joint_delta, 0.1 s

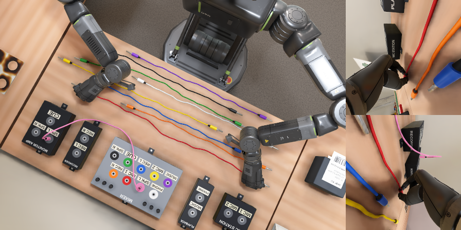R joints 100 52 -105 114 -151 96 -131, 537 -355 21, 0 -74 -67, 100 0 0, 0, tips 15 35 124, 16 57 126, 6 44 66, -10 40 58, -21 40 53. L joints 113 57 -124 110 30 -81 51, 548 419 13, 2 74 -67, -100 2 0, 0, tips 15 -38 124, 16 -60 126, 7 -44 68, -10 -40 60, -21 -40 54. Torso joints 174. Base. Camera 584 55 1150, -10 -4 -99, -45 89 1

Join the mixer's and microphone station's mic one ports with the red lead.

R558498543510567534460499t501507498i502492498m500500498r499501499l500500499 L520503520509527483486500t501490497i502512496m500500497r500499497l500500499 B500500500
